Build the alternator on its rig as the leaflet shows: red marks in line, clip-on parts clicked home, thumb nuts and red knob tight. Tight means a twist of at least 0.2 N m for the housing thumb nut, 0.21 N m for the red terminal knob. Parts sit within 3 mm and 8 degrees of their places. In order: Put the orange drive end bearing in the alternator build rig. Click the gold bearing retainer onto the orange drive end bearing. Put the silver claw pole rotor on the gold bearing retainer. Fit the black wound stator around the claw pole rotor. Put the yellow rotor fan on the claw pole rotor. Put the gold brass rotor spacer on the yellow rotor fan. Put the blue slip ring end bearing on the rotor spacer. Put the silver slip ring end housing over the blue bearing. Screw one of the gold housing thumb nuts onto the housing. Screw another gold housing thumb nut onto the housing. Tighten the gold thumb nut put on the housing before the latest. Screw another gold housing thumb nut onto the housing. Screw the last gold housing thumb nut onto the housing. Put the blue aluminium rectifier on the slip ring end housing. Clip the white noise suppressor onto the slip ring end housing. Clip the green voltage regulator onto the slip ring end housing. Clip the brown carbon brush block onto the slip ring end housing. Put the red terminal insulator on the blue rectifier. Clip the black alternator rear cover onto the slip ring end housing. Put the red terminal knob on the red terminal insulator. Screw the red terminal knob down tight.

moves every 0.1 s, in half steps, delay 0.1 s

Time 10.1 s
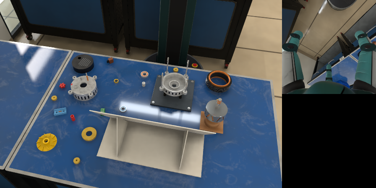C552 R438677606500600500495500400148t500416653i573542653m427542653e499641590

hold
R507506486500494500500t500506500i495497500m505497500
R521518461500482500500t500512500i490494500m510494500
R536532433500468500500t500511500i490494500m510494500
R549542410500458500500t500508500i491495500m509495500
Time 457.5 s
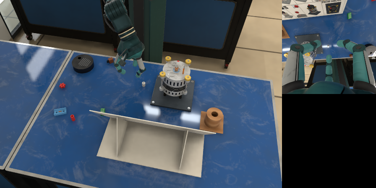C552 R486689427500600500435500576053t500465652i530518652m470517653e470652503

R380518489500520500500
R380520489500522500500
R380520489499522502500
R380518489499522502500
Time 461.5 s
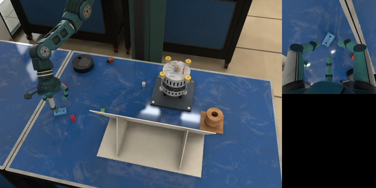C552 R404731419500600500480500598056t500464652i531518652m469518653e432664494

R500536500e500544500
R500524500e501540503
R499512502e501524503
hold
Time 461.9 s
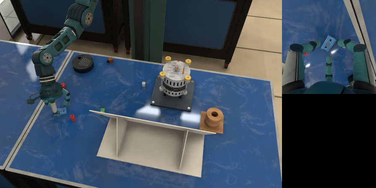C552 R404739419500600500480500598056t500464652i531518652m469518653e432673494

hold
hold
hold
R501504503
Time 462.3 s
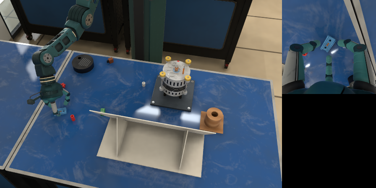C552 R404740420500600500480500598056t500464652i531518652m469518653e432674495

R502508508
R502518508500502500500
R501524503
R500522500
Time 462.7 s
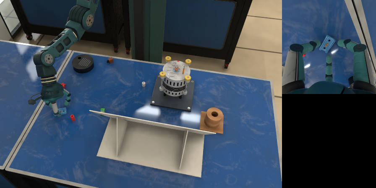C552 R405742421500600500480500598056t500464652i531518652m469518653e432675496

R500514500
R500506500
hold
hold
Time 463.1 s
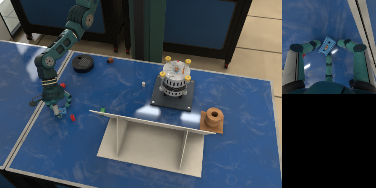C552 R405745421500600500480500598056t500464652i531518652m469518652e432675495

Rt500505500i495497500m505497500
Rt500511500i490494500m510494500
Rt500512500i490494500m510494500
Rt500502499i497498499m503498499
Rt500505498i493496497m507496497
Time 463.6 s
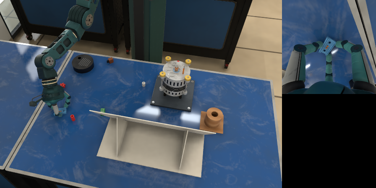C552 R405745421500600500480500598039t500472653i524514653m476514653e432675495

Rt500511495i488493494m513493494
Rt500514495i486492494m514492494
Rt500513495i488493494m512493494
Rt500515495i489494495m511494495
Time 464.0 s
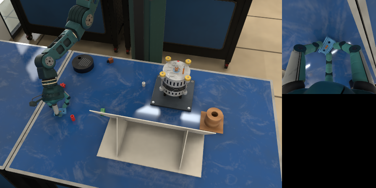C552 R405745421500600500480500598031t500471652i518511650m482510650e432675495

hold
hold
hold
R503472499
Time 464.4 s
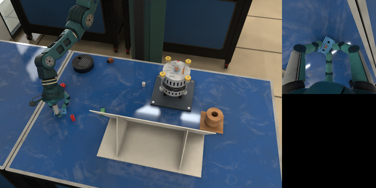C552 R405745421500600500480500598028t500470653i516509649m484509650e432675495

R509444501500498500500
R534422506500490500500
R561416513501484498500
R590424517501478498500
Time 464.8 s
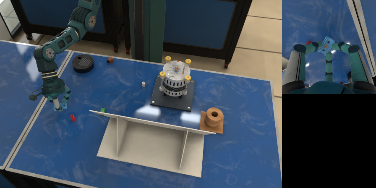C552 R407735421500600499478501597028t500470653i516509649m484509649e434678497

R607440520501474498500
R618452522501472498500
R618454522502472497500
R618454522502472497500
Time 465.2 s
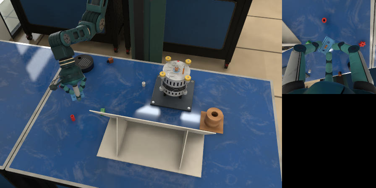C552 R431720425500600499459501591028t500470653i516509649m484509649e444685500

R618456522499470497500
R620456523499470497500
R620454523502472497500
R619454520502472497500
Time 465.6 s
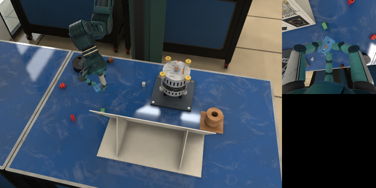C552 R456710430502600499441502581028t500470653i516509649m484509649e453687501

R619454520499470497500
R618454522499470497500
R615454522499472497500
R615454522499472497500
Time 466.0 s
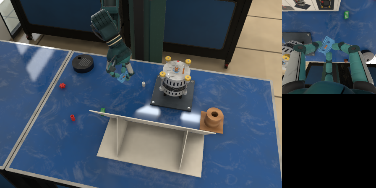C552 R481701434503600499425503566028t500470653i516509649m484509649e464686498

R616454521499472497500
R616454521499472497500
R617456524498472499500
R617458524498472499500
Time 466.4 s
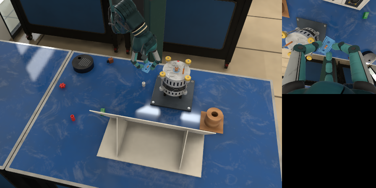C552 R506691438504600499413504549028t500470653i516509649m484509649e476681494

R618458522498472496500
R614466521498472496500
R606478521498474496500
R584502516498480499500
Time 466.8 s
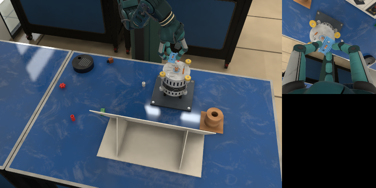C552 R528684442506600499406506533028t500470653i516509649m484509649e490674492

R560524511498486499500
R532536507499492497500
R511534502
R500522500
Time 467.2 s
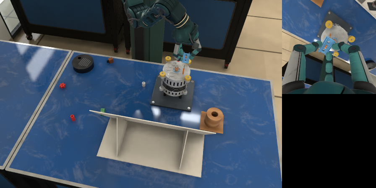C552 R542688445506600499403507522028t500470653i516509649m484509649e497673494

hold
hold
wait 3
R499498502
hold
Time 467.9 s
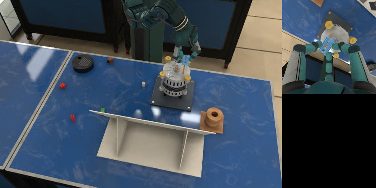C552 R542690445507600499403507522028t500470653i516509649m484509649e496675495

R499500502
hold
hold
R498504496
R496506495501500498500
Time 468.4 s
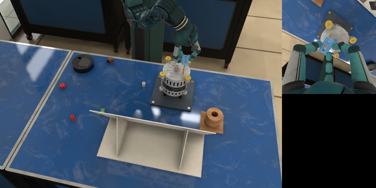C552 R542690445507600499403507522028t500470653i516509649m484509649e496675495

R498506496
hold
R500500500
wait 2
R500502500
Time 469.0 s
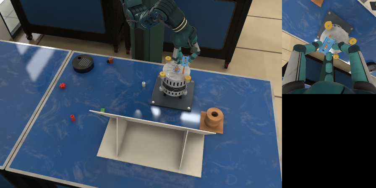C552 R541691444508600499403508522028t500470653i516509649m484509649e495675495

R500506500
R499508502
R499508502
R500508500
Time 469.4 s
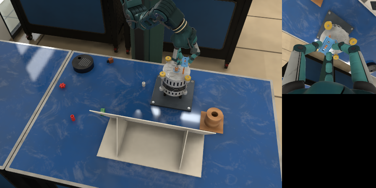C552 R541692444508600499403508522028t500470653i516509649m484509649e495675495

R500508500
hold
hold
hold
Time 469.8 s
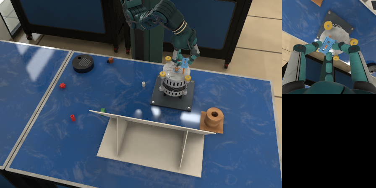C552 R541694444508600499403508522028t500470653i516509649m484509649e495676496

R500518500
R500536500
R500536500
R500524500
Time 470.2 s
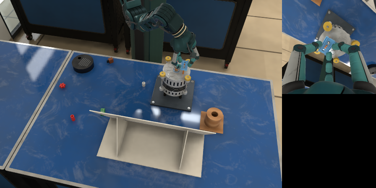C552 R541697444508600499403508522028t500470653i516509649m484509649e494678497

R500514500
R499510502
R499508502
R500508500
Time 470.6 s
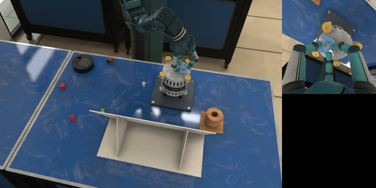C552 R541701444508600499403508522028t500470653i516509649m484509649e493679498

hold
hold
hold
R499508502
R499516502
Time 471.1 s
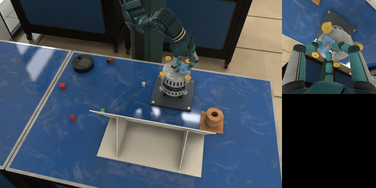C552 R541702444508600499403508522028t500470653i516509649m484509649e493680499

R500516500
R500510500
hold
hold
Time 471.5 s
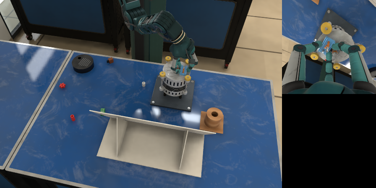C552 R541705444508600499403508522028t500470653i516509649m484509649e493681500

Rt500513496i494496497m506496497
Rt500504499i498499499m502499499
Rt500499500i501500500m499500500
Rt500499500i501501500m499501500
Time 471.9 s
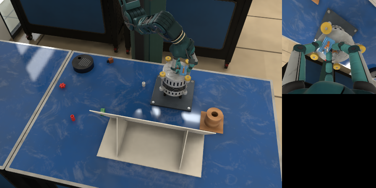C552 R541705444508600499403508522028t500469653i516509649m484509649e493681500

Rt500499500i502501500m498501500
Rt500498499i502501500m498501500
Rt500498499i503502500m497502500
hold
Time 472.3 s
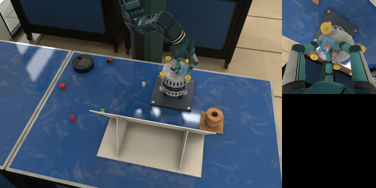C552 R541705444508600499403508522033t500466653i518510649m482510650e493681500

R500500500t500501500i504503501m495503501
Rt500503500i505503502m494503502
Ri505503502m494503502
Ri505503502m495503502
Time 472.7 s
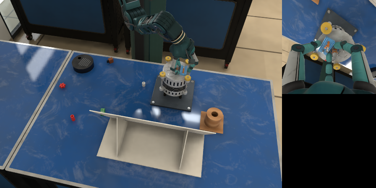C552 R541705444508600499403508522039t500467653i522513650m478513650e493681500

Ri505503502m495503502
R500498500i505503502
R498474499i505503502
R498446499i505503502m497502501
R496420499500502500500i501501500m500500501
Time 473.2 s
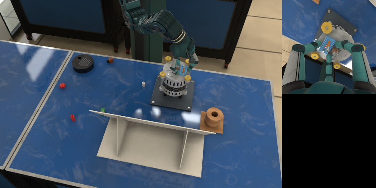C552 R541704444508600499403508522044t500468653i525514652m474515652e493680499

R491412503500504500500t500503500i498499500m502499500
R474432509502512501500t500506500i495497500m505497500
R454468515503522502500m505497500
R431512521504534505500t500506500i495497500m505497500
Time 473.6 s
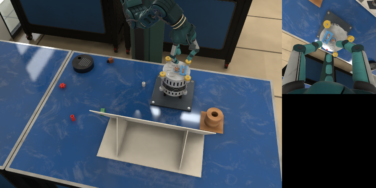C552 R539687445508600499404508526043t500471653i526515653m474515653e495675494

R412546527504542505500i495497500m505497500
R402566530504546505500t500504499i495497498m505497498
R402574530503546507500t500501500i498499500m502499500
R412586527503542507500
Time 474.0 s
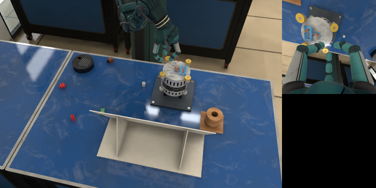C552 R522694450505600499415504552029t500477652i520511652m480511652e486685502

R425598522501536506500
R443610517501528506500
R459616514501520503500
R473608508501514503500
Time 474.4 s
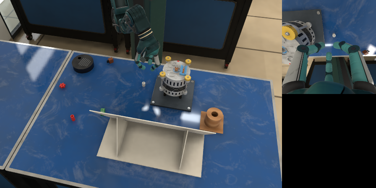C552 R505714455501600500432501573029t500477653i520511653m481511653e476698517

R481594507499508502500
R488568504499504502500
R493546503500504500500
R497522501
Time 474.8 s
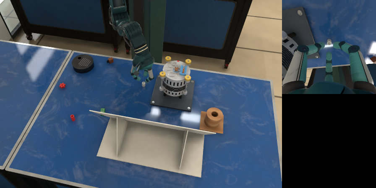C552 R501734457500600500437500578029t500477653i520511653m481511653e472703528

hold
hold
hold
R501504503499502502500
R504510505499506502500
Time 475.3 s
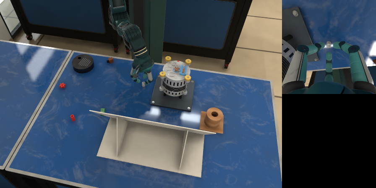C552 R500737457500600501438500579029t500477653i520511653m481511653e472703530

R503520502
R502526501
R500522500
R499514502
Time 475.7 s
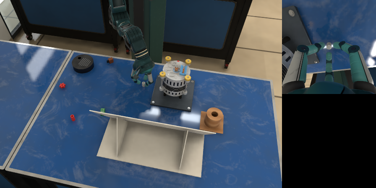C552 R501741458499600500440500580029t500477653i520511653m481511653e471704531

R500506500
hold
hold
hold
Rt500505500i495497500m505497500
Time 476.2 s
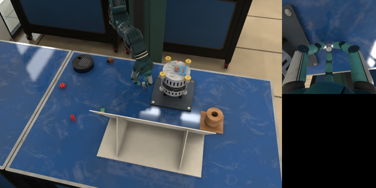C552 R501743458499600500440500580029t500477653i520511653m481511653e471704532

hold
Rt500506500i495497500m505497500
Rt500505500i495497500m505497500
Rt500505500i495497500m505497500
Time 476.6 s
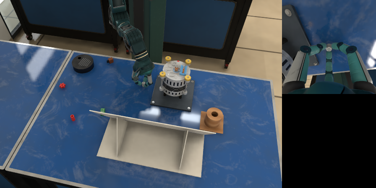C552 R501743458499600500440500580017t500483653i515508653m486508653e471704532

Rt500505500i495497500m506497500
Rt500503498i496497497m505497497
Rt500508495i490494493m511494493
Rt500512493i484491489m516491489
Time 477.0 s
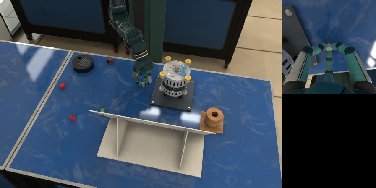C552 R501742458499600500440500580012t500486653i512507653m488507653e471704532

Rt500513493i483490489m517490489
Rt500512494i484491490m516491490
hold
hold
R500472500
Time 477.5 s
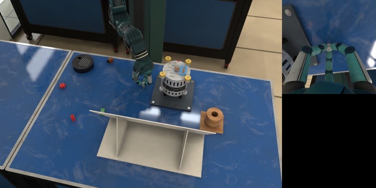C552 R501743458499600500440500580010t500487652i512507652m489506652e471704532

R504442501
R514410497498496499500
R523392498501494498500
R529382496502492501500
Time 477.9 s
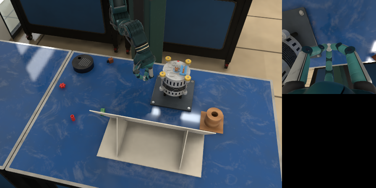C552 R502732458500600499439500579010t500487652i512507652m489506652e473703528

R537382496502488501500
R547384495502484501500
R557390495503482499500
R569400494501480498500
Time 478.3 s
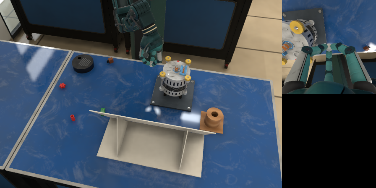C552 R511704456500600500432500573010t500487652i512507652m489506652e480695514

R579416493500476500500
R584450494500474500500
R579486493500476500500
R561524495500482500500
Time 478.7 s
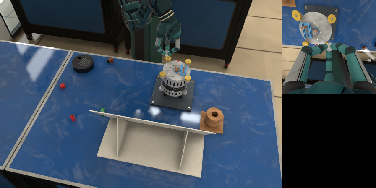C552 R528690455500600500420500560010t500487652i512507652m489506652e492684502

R538550497500488500500
R518552498
R506540499499498497500
R500522500
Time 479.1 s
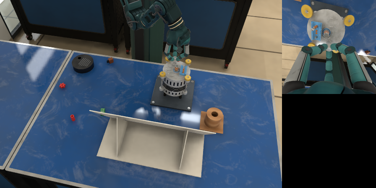C552 R535699454499600500416499554010t500487652i512507652m489506652e495684505

hold
hold
hold
R500502500
R500504500
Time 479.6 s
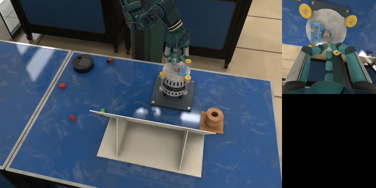C552 R535701454500600500416500554010t500487652i512507652m489506652e494686506

R500506500
R500508500
R500508500
R499506502
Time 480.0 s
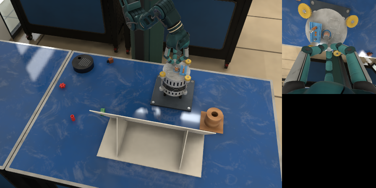C552 R535702454500600500416500554010t500487652i512507652m489506652e494686507

hold
R500502500
hold
R500500500
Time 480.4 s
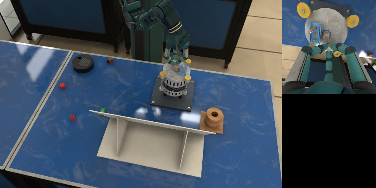C552 R535703454500600500416500554010t500487652i512507652m489506652e493687507

hold
R500502500
R500504500
hold
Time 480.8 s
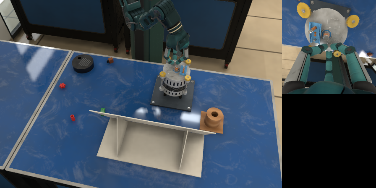C552 R535703454500600500416500554010t500487652i512507652m489506652e493687507

hold
R500508500t500518490i477486484m524486483
R500512500t500524485i470482476m530483475
R500514500i470482476m531483475
R500518500i470482476
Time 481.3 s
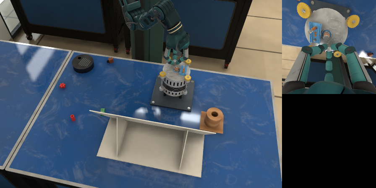C552 R535703454501600499416501554009t500488651i512507652m490506652e493687507

R500520500i470482476m530483476
R500524500
R498522499
hold
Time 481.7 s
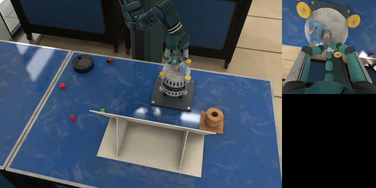C552 R535703454501600499416501554008t500488651i512507651m490506651e493687508

hold
R498516499
R498510499
R498504499
R498500499
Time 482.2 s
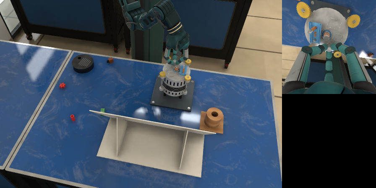C552 R535703454501600499416501554008t500488651i511507651m490506651e493687507

R498496499
R498494499
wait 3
Rt500513494i483490490m517490490
Rt500501500i499500500m501500500
